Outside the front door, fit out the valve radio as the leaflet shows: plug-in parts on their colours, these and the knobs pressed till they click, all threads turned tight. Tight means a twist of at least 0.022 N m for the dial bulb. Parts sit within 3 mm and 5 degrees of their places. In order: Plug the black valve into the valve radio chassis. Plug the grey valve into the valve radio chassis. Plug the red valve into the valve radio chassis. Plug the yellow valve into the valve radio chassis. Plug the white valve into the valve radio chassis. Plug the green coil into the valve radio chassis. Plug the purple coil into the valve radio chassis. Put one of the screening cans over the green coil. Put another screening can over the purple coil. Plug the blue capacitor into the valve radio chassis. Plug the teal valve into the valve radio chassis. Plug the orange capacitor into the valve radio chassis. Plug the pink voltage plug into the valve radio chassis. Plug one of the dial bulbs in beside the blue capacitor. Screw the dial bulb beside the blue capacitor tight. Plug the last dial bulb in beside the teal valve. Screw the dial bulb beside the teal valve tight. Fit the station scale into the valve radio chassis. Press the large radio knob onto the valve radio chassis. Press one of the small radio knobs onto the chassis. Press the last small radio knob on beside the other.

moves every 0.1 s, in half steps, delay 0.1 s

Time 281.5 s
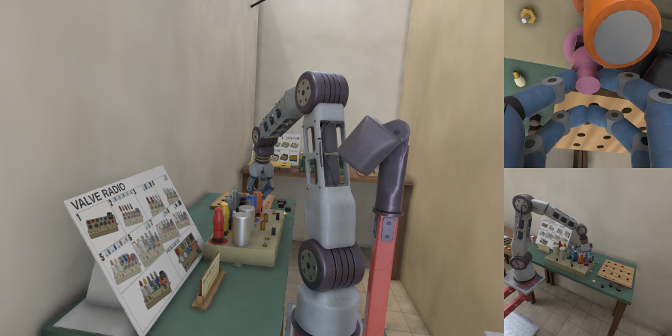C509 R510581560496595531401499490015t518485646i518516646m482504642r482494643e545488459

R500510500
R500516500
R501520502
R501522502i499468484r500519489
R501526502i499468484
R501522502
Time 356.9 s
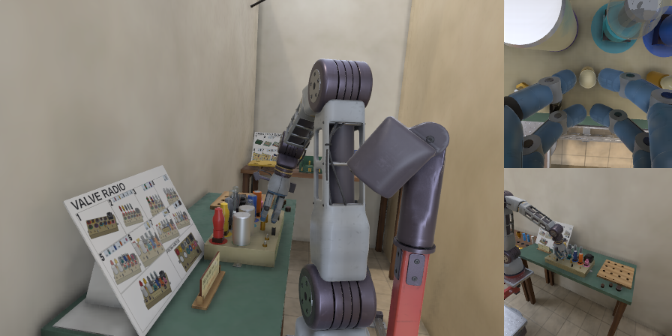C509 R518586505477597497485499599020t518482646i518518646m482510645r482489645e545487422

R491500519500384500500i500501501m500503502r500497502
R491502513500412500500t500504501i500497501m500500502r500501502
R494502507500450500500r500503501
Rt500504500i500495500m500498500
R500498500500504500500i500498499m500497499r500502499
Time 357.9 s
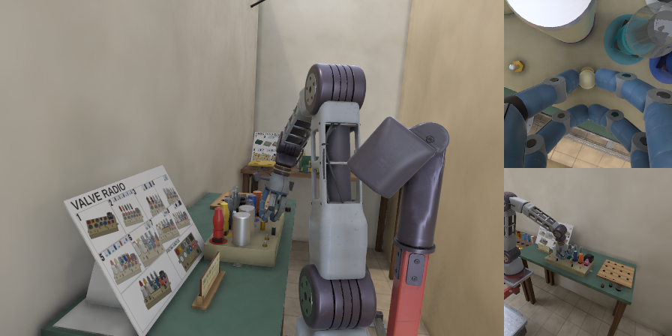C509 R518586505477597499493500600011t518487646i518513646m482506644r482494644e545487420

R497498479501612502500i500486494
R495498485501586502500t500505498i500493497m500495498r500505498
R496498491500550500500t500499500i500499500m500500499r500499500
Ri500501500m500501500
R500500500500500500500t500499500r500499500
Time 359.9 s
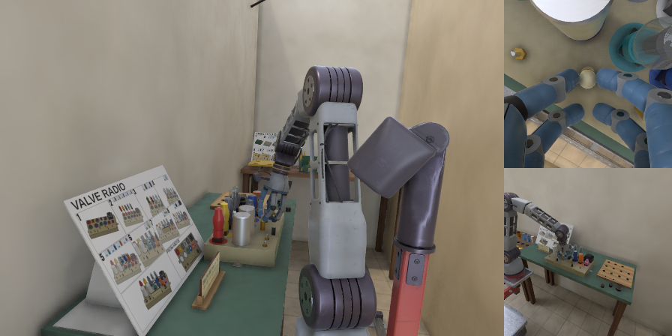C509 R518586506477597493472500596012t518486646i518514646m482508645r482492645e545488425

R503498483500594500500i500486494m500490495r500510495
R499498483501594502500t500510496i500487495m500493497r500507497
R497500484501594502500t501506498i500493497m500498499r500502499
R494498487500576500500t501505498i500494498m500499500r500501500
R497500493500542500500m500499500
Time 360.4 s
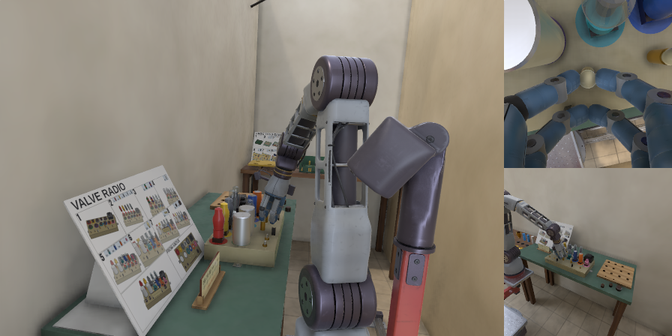C509 R517586502479597512548500588011t518487646i518514646m482507644r482494644e546485411

hold
R500500500
Rt500506498i500492497m500497499r500503499
Rt500507497i500490496m500495498r500505498
Rt500506498i500491497
Rt500502499i500497499m500499499r500501499
Rt500499500i500501500m500501500r500499500
hold
Rt500499500i500501500m500501500r500499500
Rt500499500i500501500m500502500r500498500
Rt500497500i500503500m500503500r500497500
Rt500496500i500504500m500505500r500495500
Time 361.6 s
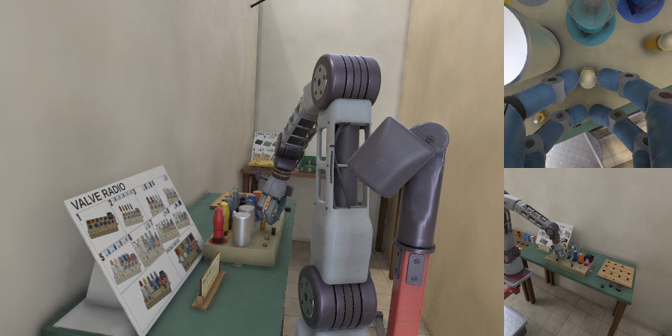C509 R517586502479597514553500584016t518484646i518517646m482509644r482491644e546485410

Ri500503500m500507501r500493501
Rm500507502r500493502
R500498500m500506502r500494502
R500478500m500504501r500496501
R497454499t500501500i500499500m500502501r500498501
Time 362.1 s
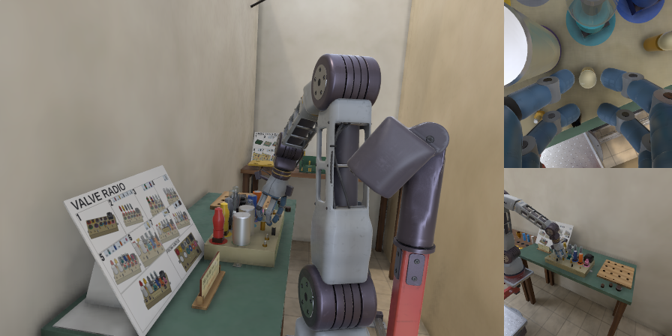C509 R517585502479597514553500584022t518481646i518519646m482517646r482483646e546485409

R491426500500506500500
R482410504497512499500
R460416510497518497500
R436440514495522498500
R411468508495526498500
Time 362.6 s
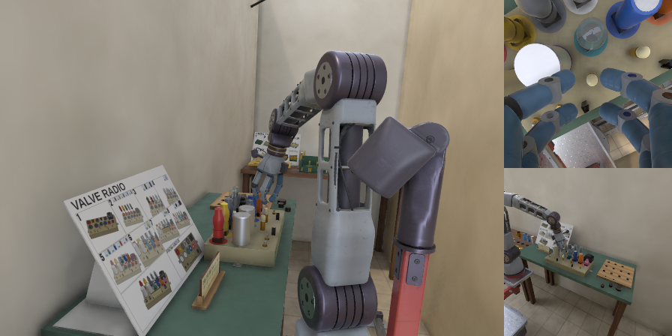C509 R510566503483597514563500578021t518482646i518519646m482519647r482482647e546485406

R399488496493530499500
R395496463492536497500
R401498429492540497500
R412496402492544497500
R426498389490546498500
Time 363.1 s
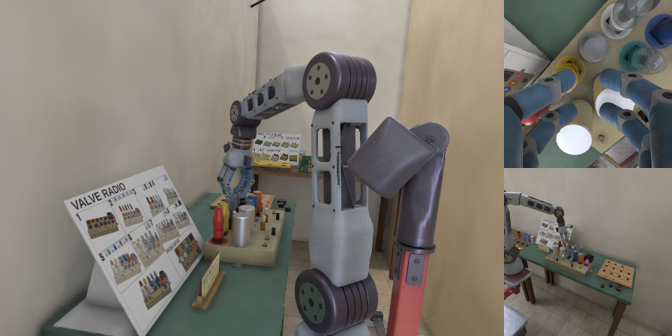C509 R485564491490599512585502553021t518482646i518518646m482519647r482482647e543485407

R445496378488546499500
R464498371488546497500
R491498367489546496500
R515500370489544496500
R534512378490542498500
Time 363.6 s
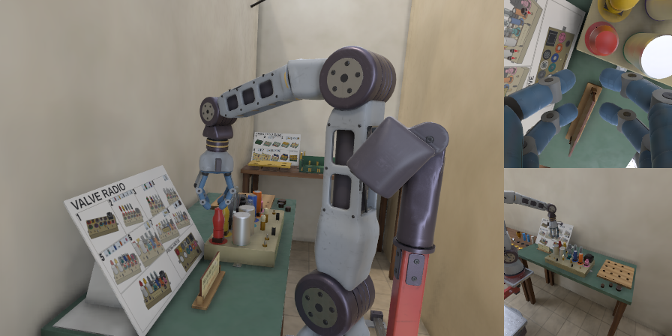C509 R479563459497600507599502516021t518482646i518518646m482519647r482482647e553485395

R542530395490538498500
R537558419490532498500
R527580444490528498500
R514582469493522499500
R508566488496516500500
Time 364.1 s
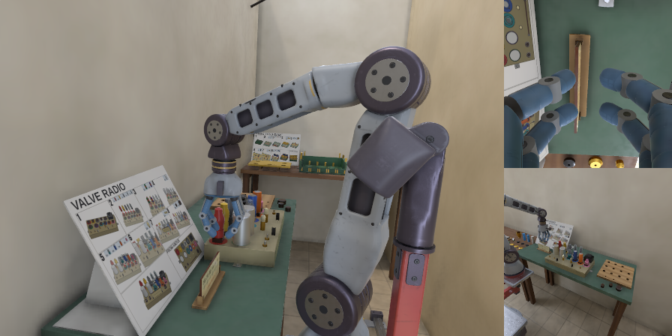C509 R486578440500600501599500488021t518482646i518518646m482519647r482482647e561486390

R503538497497508499500
R502514499
hold
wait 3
R499500503
hold
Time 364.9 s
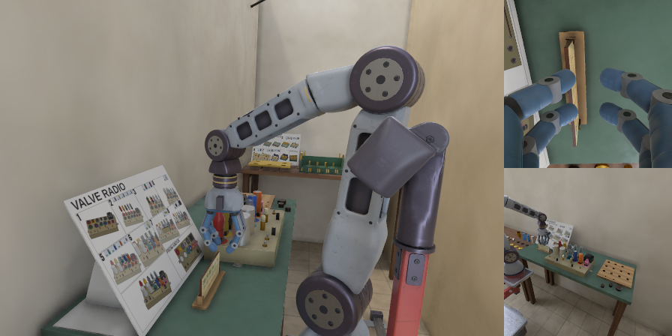C509 R487583439500600500599500485021t518482646i518518646m482519647r482482647e560486391

hold
hold
R484512494500502500500
R469524490
R469536490
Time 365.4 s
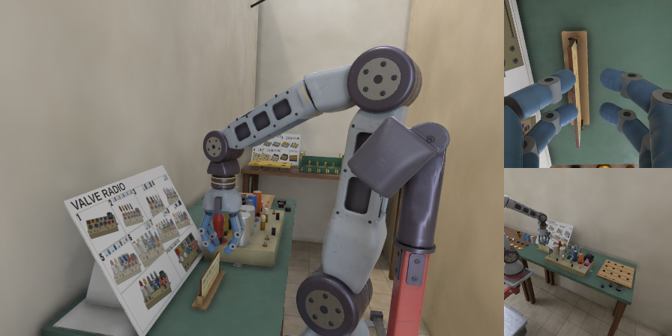C509 R484585439500600500599500484021t518482646i518518646m482519647r482482647e557485393

R480540494499500498500
R490544498
R497542499t500501500i500499500m500498500r500502500
R502528499t500504500i500496500m500494500r500506500
R500512500t500504500
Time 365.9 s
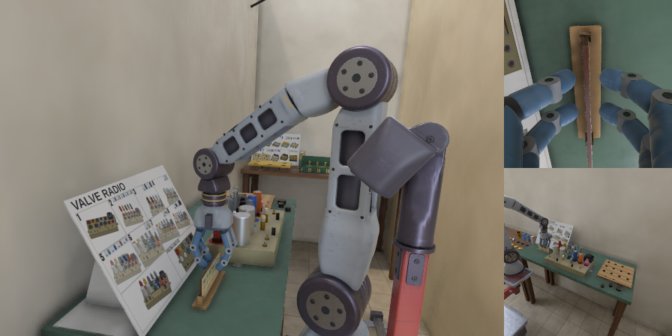C509 R481595438501600500599498484018t518483646i518517646m482517647r482483647e551485398

Rt500504500i500496500m500494499r500506499
Rt500504500i500496500m500494499r500506499
Rt500504500i500496500m500495500r500505500
Rt500504500i500496500m500496500r500504500
Rt500504500i500496500m500499500r500502500
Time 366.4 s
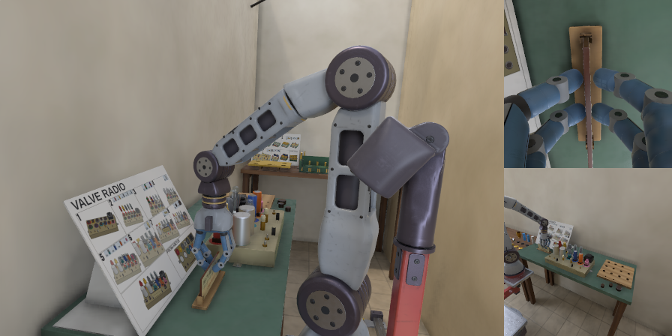C509 R481595438501600500599499484006t518490646i518512646m482510647r482491647e550485398

Rt500504500i500496500m500501500r500499500
Rt501500500i500496500r500499500
Rt500503499i500496498m500494498r500505498
R500496500t500509496i500487494m500485494r500515494
R500478500t500516492i500480489m500477488r500523488
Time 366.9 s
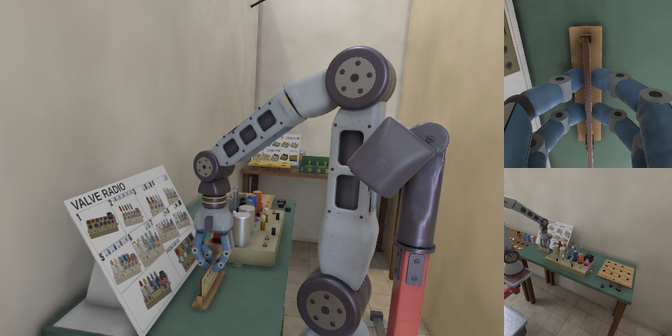C509 R481595438501600500599499484001t518491647i518509646m482509646r482492646e551485398

R500452500t500517491i500477488m500476487r500524487
R500416500
R498388501i500478488
R500372504
R501370511
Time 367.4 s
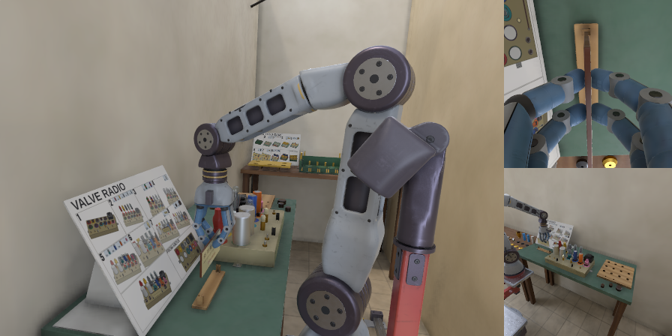C509 R481573438501600500599499484000t519493646i518508646m482508646r482493646e559485393

R502374523
R501388535
R504426551
R506464565
R516496587
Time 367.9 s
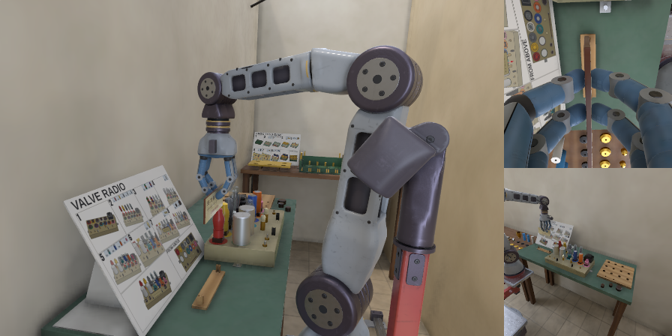C509 R482550448501600500599499484000t519493646i518508646m482508646r482493646e557485392

R527510606
R542518619
R553518623
R560520624
R564520623
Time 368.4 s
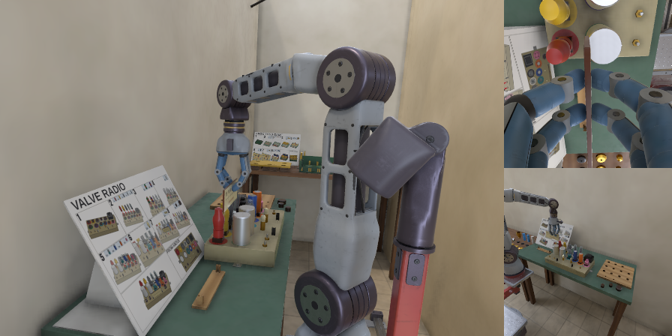C509 R493553478501600499599499484000t519493646i518508646m482508646r482493646e546485401

R568520618
R575518613
R581518608
R587520603
R589528591
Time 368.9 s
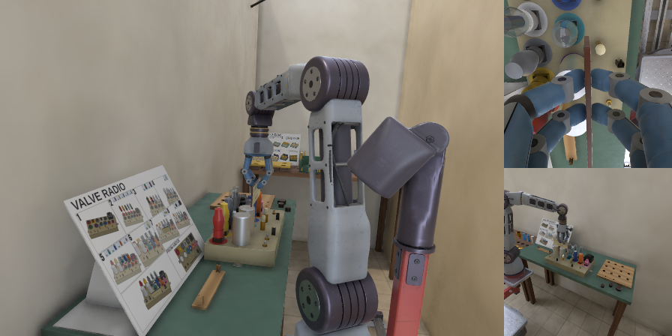C509 R512558506501600499599499484000t519493646i518508646m482508646r482493646e542487418

R584538576
R562560553
R539576532
R517572514
R506554504
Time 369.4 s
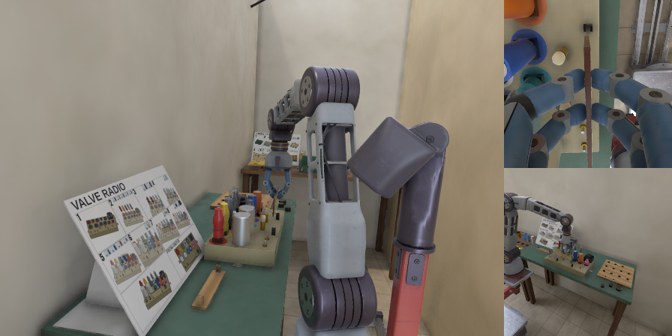C509 R526573519501600499599499484000t519493646i518508646m482508646r482493646e542489429

R500530500
hold
hold
hold
R499504503
R500506504
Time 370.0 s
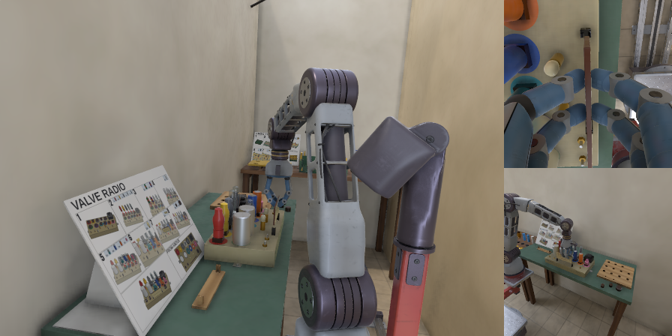C509 R526576519501600500599499484000t519493646i518508646m482508646r482493646e542489430

R499508503
R500506500
R500508500
R500508500
R500512500
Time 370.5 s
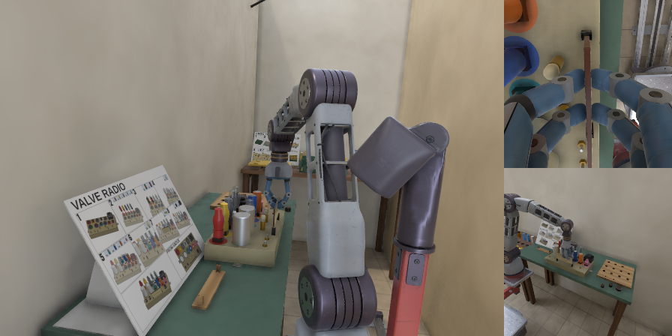C509 R526579519501600500599499484000t519493646i518508646m482508646r482493646e542490431

R500516500
R500520500
R500520500
R500518500
R500516500
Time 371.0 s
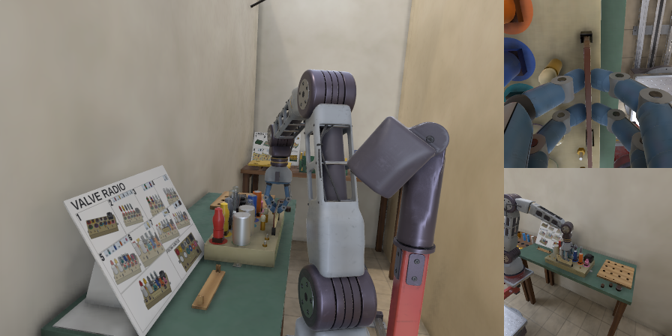C509 R526583519501600500599498484000t519493646i518508646m482508646r482493646e542490432

R500512500
hold
hold
R500500500
Rt500512494i501483491m500482491r501517491
Rt500504499i500494498m500494498r500506498
Rt500499500i500501500m500501500r500499500
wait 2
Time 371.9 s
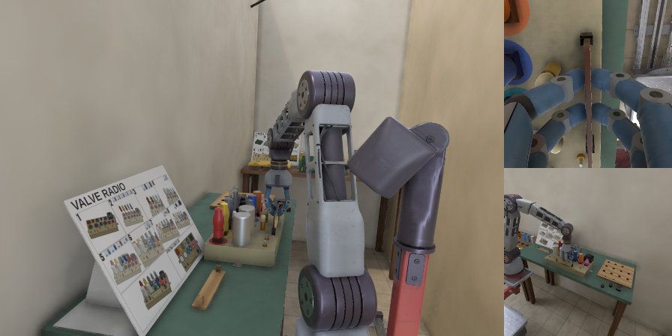C509 R526585519501600500599499484003t519491646i518510646m482510646r482491646e542490433

Rt500499500i500500499m500500499r500500499
Rt500497500i500503500m500503500r500497500
Rt500496500i500504500m500504500r500496500
hold
Rr500497500
R500496500t500499500
R500480500
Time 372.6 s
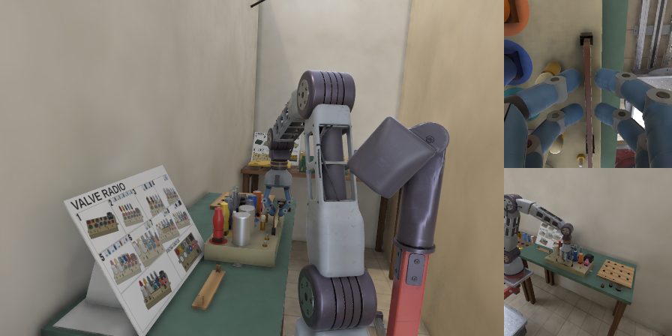C509 R526585519501600500599499484011t519487646i518514646m482514646r482487646e542490432

R500460500t500499500
R498436501
R501422502
R509432505
R519454507
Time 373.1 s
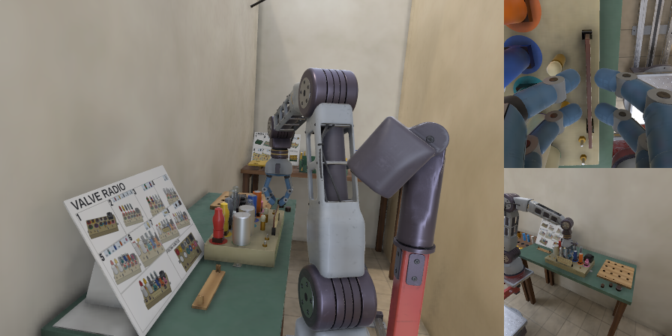C509 R526571519501600500599499484012t519486646i518514646m482514646r482486646e543489429

R529480511
R535498513
R525506511
hold
hold
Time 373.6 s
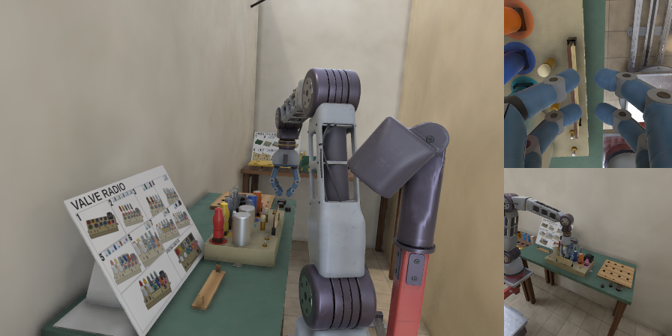C509 R532568522501600500599499484012t519486646i518514646m482514646r482486646e544489430

hold
B500497500
B500488500
B500474500
B500460500
B500449500
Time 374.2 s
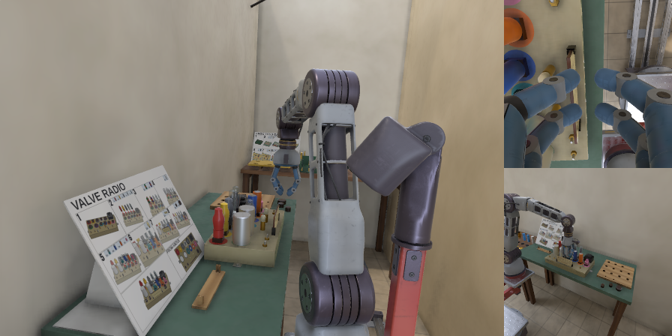C509 R533568528501600500599499484012t519486646i518514646m482514646r482486646e545489439

B499441500
B499436500
B500434500
B500435500
B499439500
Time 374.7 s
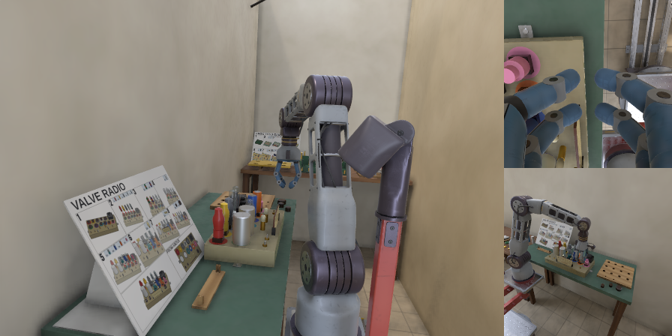C509 R538568559501600500599499484012t519486646i518514646m482514646r482486646e550489471

B500445500
B500455500
B499467500
B500481500
hold
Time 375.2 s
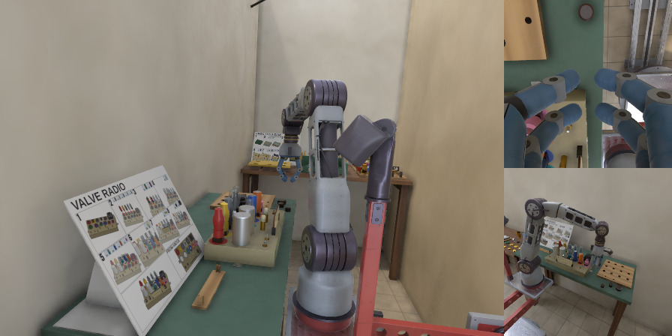C509 R542568583501600500599499484012t519486646i518514646m482514646r482486646e554489492

hold
hold
hold
hold
R500510515500490500500t500498500i500502500m500502500r500498500
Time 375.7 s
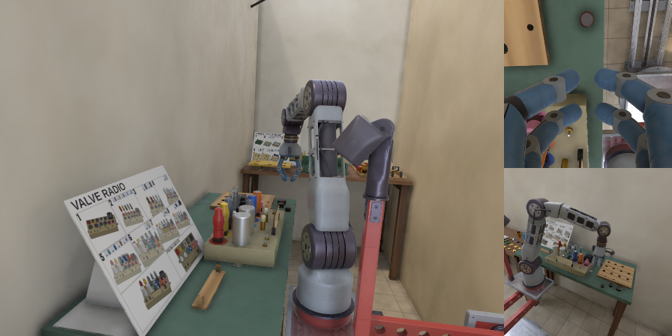C509 R542568583501600500599499484012t519486646i518514646m482514646r482486646e554489491

R499522531500476500500t500495500i500505500m500505500r500495500
R498534547500460500500t500492500i500509500m500509500r500492500
R497540556500448500500t500490500i500511500m500511500r500489500
R498544563500438500500t500490500i500511500m500511500r500489500
R498544563501434502500
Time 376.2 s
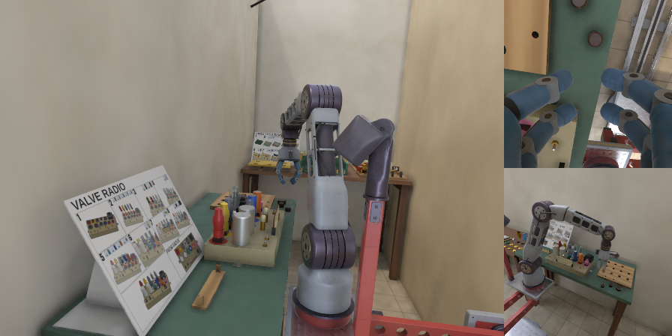C509 R541575594502600500599499515031t519476646i518523646m482523646r482477646e552494504

R499540560501434502500
R498540558500434500500
R497540556500432500500
R497542556501432502500
R498542558501432502500
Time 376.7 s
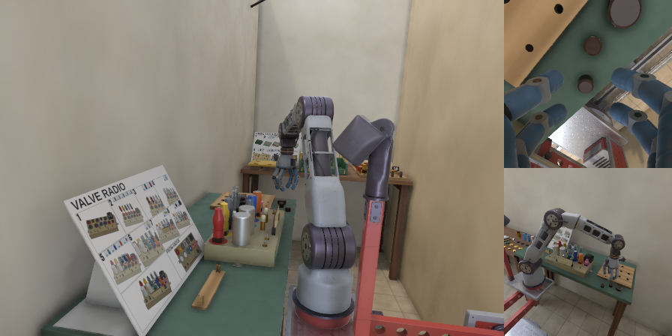C509 R541585609501600500573500568042t519471646i518529646m482529646r482471646e551503519

R499542560501434502500
R500544562500436500500
R499542560500442500500
R498538552501454502500
R499528540501466502500
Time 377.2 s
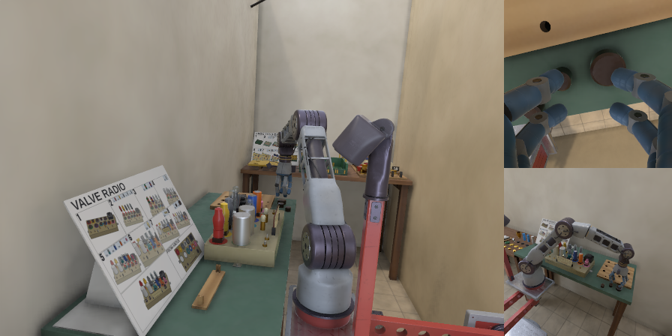C509 R540596624500600499527501596042t519471646i518529646m482529646r482471646e550515534

R499516522
R500506509502494499500
hold
hold
hold
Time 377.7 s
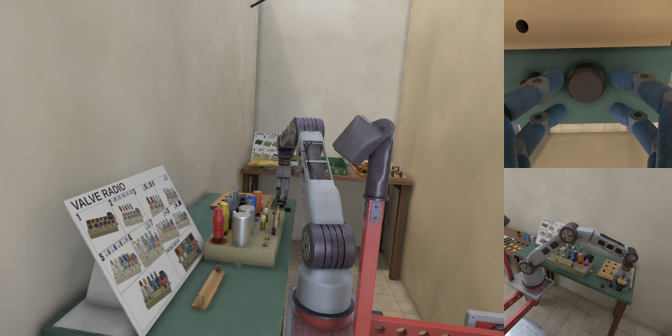C509 R540599628500600500516500599042t519471646i518529646m482529646r482471646e550517537

hold
R499500498
hold
R499500498
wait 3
R500512500
R501524497
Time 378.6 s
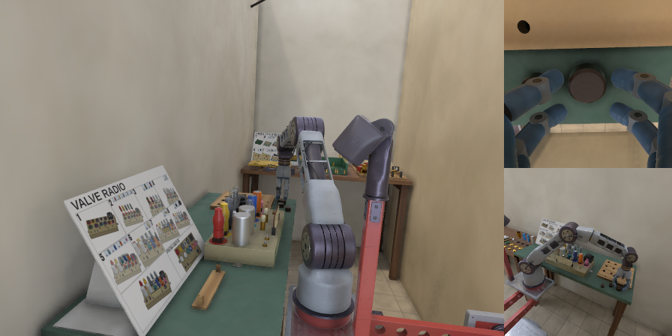C509 R540600628500600500516500599042t519471646i518529646m482529646r482471646e550517537

R501528497
R500524500t500501500i500499500m500499500r500501500
R500516500t500505500i500496500m500495500r500505500
R500508500t500508500i500492500m500492500r500508500
Rt500511500i500490500m500489500r500511500
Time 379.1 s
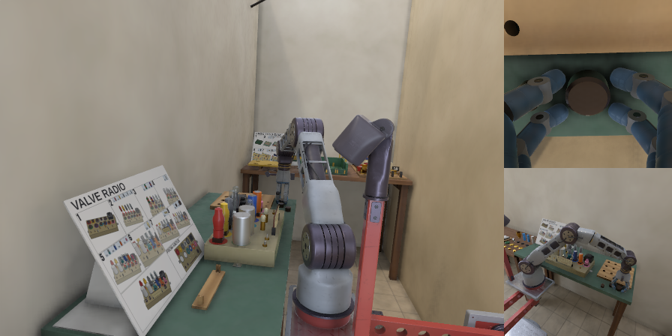C509 R540605628500600500516500599034t519476646i518526646m482525646r482475646e550518537

Rt500510500i500489500m500489500r500511500
Rt500508497i500488496m500488496r500512496
Rt500521490i500471486m500470485r500529486
R500502500t500530483i500459475m500458474r500540475
Rt500524488i500467482m500467482r500533482
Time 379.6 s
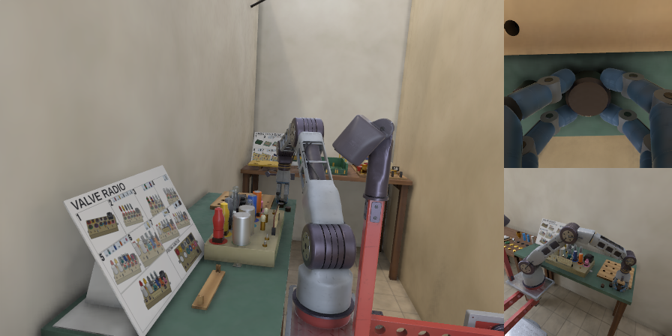C509 R540605628500600500516500599019t520483645i518518645m482517645r482483645e550518537

Rt499522489
Rt498522489r500531483
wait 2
R500478500
R498456496
R495440480500498500500
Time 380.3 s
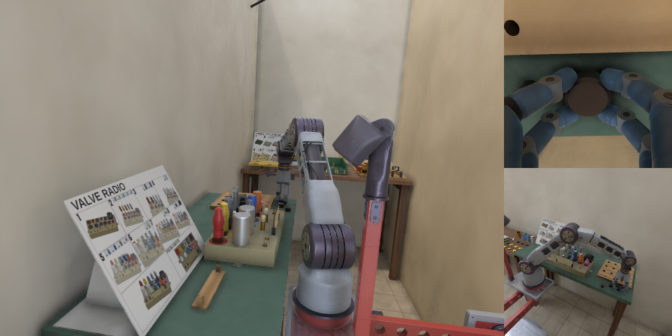C509 R540602628500600500516500599019t520483645i518518645m482517645r482483645e550517536

R491442456498496501500
R485444421500492500500
R481450392500490500500
R478456376500488500500i501467482m501469483r501531483
R476462372497488499500t498525486i501463478m501465479r501536479
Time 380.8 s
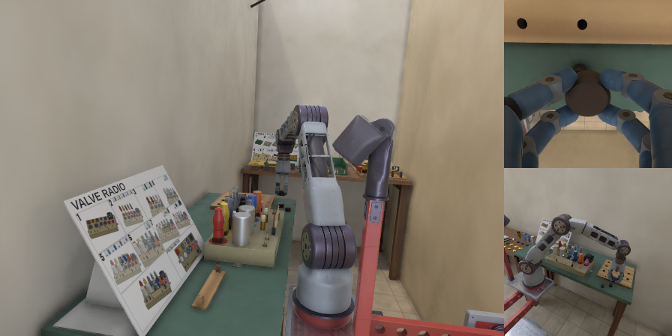C509 R537589610500600500510500600019t520483645i518518645m482517645r482483645e550501516

R476464372497488499500t498528484i501459474m501461475r501539475
R474464373500486500500t498531481i501455469m501457470r501543470
R475464370500486500500i501456470m501457470r501543471
R475466370498488501500i501456470m501457470r501543471
R476468372497488499500t497530482i501456470m501457470r501543471
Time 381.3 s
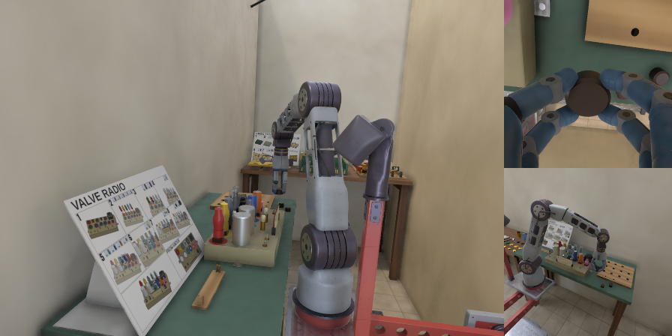C509 R531580577500600501498499600018t520484645i518518645m482517645r482483645e552488486

R475474375497488499500
R478486391498492501500
R485504415498494501500i501456470m501457470r501543471
R491520451i501456470m501457470r501543471
R494528478t498528484i501458473m501459473r501540474
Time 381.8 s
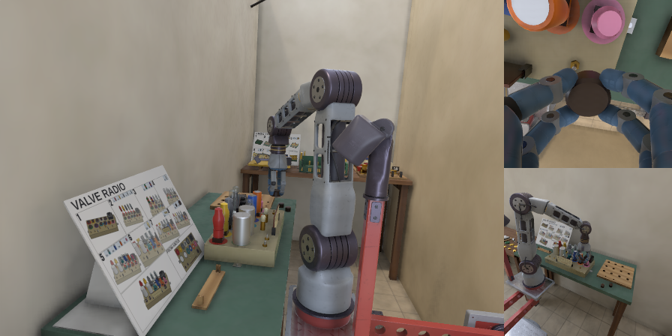C509 R526577549501600501490499599018t520484645i518518645m482517645r482484645e556485465

R497522495t498523489i502465481m502466481r502533481
Rt498521490i502467483m502468483r502531483
Ri502467482m502468483r502531483
R501500502i502467482m502468482r502531483
Ri502467482m502469482r502531483
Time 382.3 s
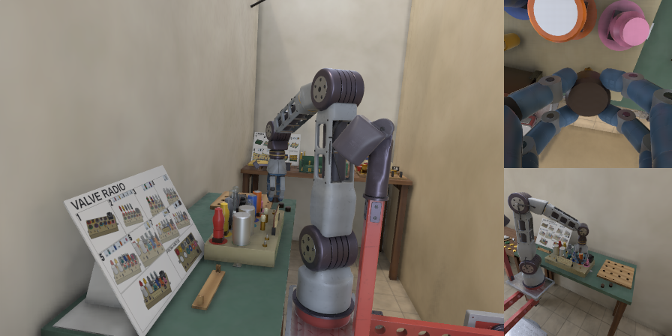C509 R526580548501600500490500599019t520483645i518518645m482517645r482483645e556485465

Ri502467482m502469482r502531483
R500508500i502467482m502469483r502531483
R500520500i502467482m502469483r502531483
R500532500i502467482m502469483r502531483
R500534500i502467482m502469483r502531483
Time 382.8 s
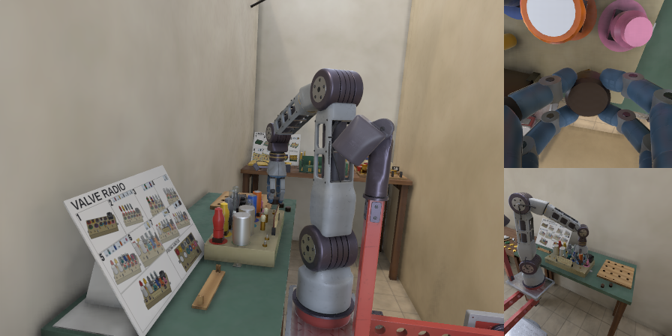C509 R526584548500600500490500599019t520483645i518518645m482517645r482483645e556485467

R500530500i502467482m502469483r502531483
R500520500t497522489i502467482m502469483r502531483
R500512500i503467482m503469483r503531483
R500508500i503467482m503469483r503531483
R500510500i503467482m503469483r503531483
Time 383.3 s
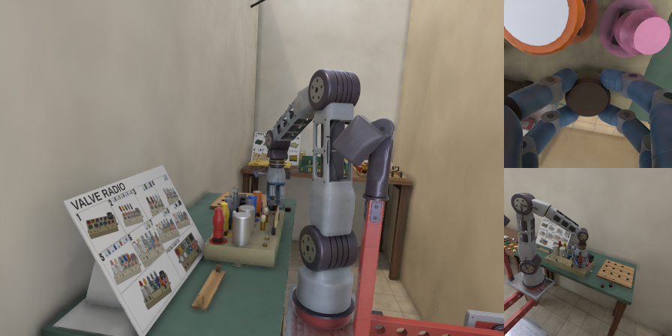C509 R526589548500600500490500599019t520483645i518518645m482517645r482483645e555485469

R500510500i503467482m503469483r503531483
R500508500i503467482m503469483r503531483
R500504500i503467482m503469483r503531483
Ri503467482m503469483r503531483
Ri503467482m503469483r503531483
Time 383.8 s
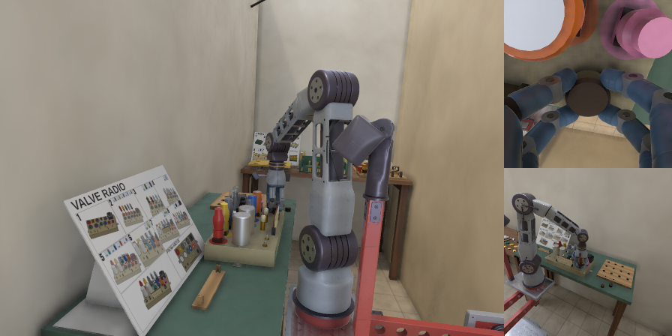C509 R526591548500600500490500599019t520483645i518518645m482517645r482483645e554485470

Ri503467482m503469483r503531483
R500502500i503467482m503469483r503531483
R500508500i503467482m503469483r503531483
R500512500i503467482m503469483r503531483
R500514500i503467482m503469483r503531483
R500518500t497525487i503463478m503465479r503535479
R500522500t497528484i503459474m503461475r503539475
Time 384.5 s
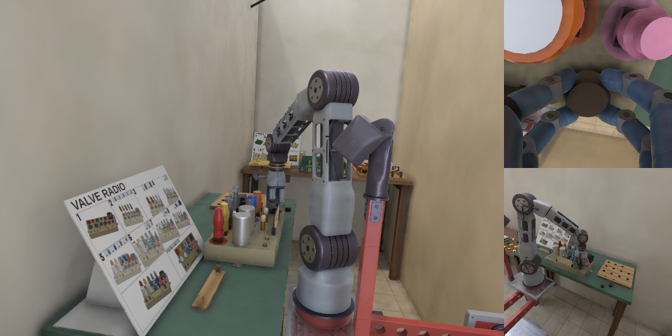C509 R526592548500600500490500599018t520483645i518518645m482516645r482483645e554485470

R500522500t499532481i500456471m500457470r500543470
Rr500543471
Ri500457472m500458471
hold
hold
R499514498
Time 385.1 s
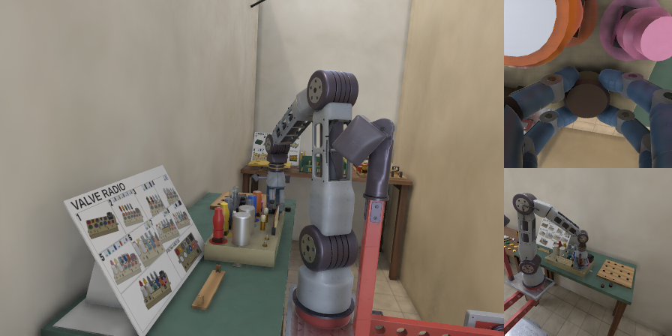C509 R526592548501600500490500600015t522486644i518517644m482515644r482482644e554485471

R499506498
R499500498
R500496500
R500494500
R500494500501498502500
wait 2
R500498500t497529483i500458473m500459472r500543472
R500500500t497521488i500468483m500469482r500533482
Rt498504498i500490497m500492497r500511496
R500500500500498500500t498490502i500508502m500510502r500492502
